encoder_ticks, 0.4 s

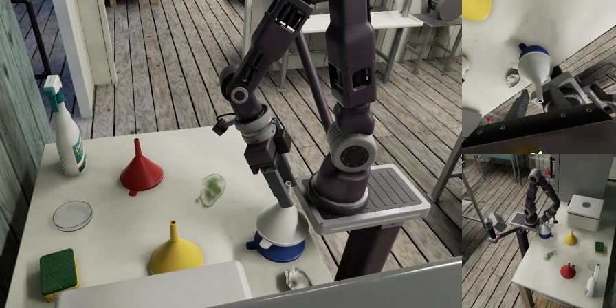R joints 19 10 20 139 11 56 -160, 230 4 160, -41 21 -89, -46 -89 0, 50. Camera 487 527 692, -20 -77 -61, -97 23 3
2259,2159,2272,3633,2176,2687,232,50

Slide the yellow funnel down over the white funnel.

2249,2111,2238,3505,2161,2778,484,50
